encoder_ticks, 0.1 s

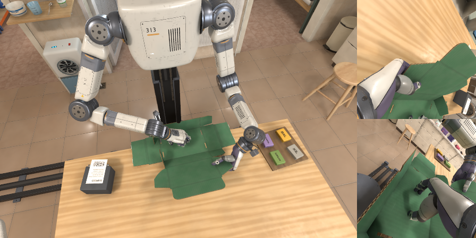R joints 23 33 -73 104 50 -47 -31, 307 -1 817, 0 1 -100, 0 100 1, 58, tips 15 10 124, 24 83 126, 6 83 125, -10 40 66, -21 39 60. L joints 6 12 1 85 56 -78 56, 494 133 882, -12 -96 -26, -59 -14 80, 0, tips 13 -40 124, 23 -52 124, 1 -51 125, -13 -51 122, -27 -50 109. Torso joints 847. Base. Camera 804 -64 1762, -56 8 -82, 19 98 -4
2310,2420,1222,3237,2618,1508,1695,58,15,10,124,24,83,126,6,83,125,-10,40,66,-21,39,60,2118,2184,2056,3017,2689,1165,2682,0,13,-40,124,23,-52,124,1,-51,125,-13,-51,122,-27,-50,109,847,0,0,2048

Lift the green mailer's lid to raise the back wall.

2307,2418,1219,3225,2616,1512,1690,60,16,10,124,24,84,126,6,87,126,-10,40,67,-21,39,60,2099,2183,2061,3043,2693,1178,2670,0,18,-71,108,20,-40,119,4,-41,119,-12,-45,119,-26,-49,108,846,0,0,2048
